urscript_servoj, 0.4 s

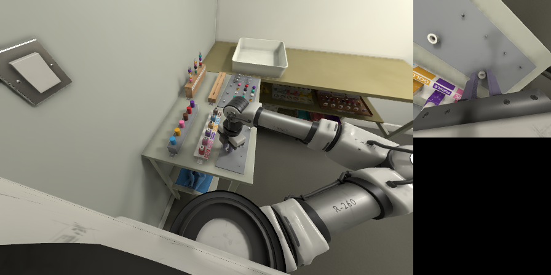R joints 64 101 -92 134 -84 81 110, 589 20 29, 0 0 -100, -65 -76 0, 22. Torso joints 539. Camera 242 20 543, 59 16 -79, 27 -96 0
servoj([1.1090, 1.7604, -1.6099, 2.3305, -1.4634, 1.4104, 1.9142])
rq_move(205)
set_torso([0.539])

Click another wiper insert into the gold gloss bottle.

servoj([1.1058, 1.7645, -1.6013, 2.3257, -1.4505, 1.4172, 1.9078])
rq_move(239)
